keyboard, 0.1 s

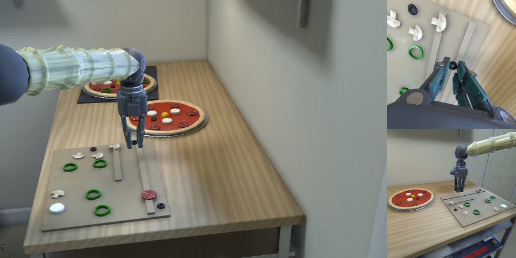R -179 635 1246, -1 100 -1, 98 1 21, 19. Camera 715, 0 44 90, 100 1 0

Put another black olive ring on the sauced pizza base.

> d9 w21 q2 x1
